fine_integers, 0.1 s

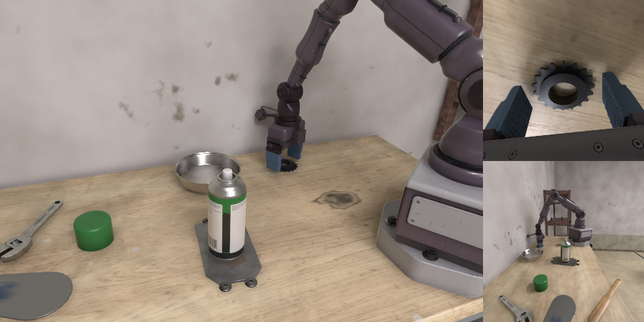R 403 -108 24, -1 0 -100, -10 -99 0, 83. Camera 0 697 478, 49 -74 -46, -82 -57 3
40286,-10783,2391,31355,-1572,-99,8325

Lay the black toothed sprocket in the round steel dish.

40281,-10780,1412,31361,-1572,-49,8325
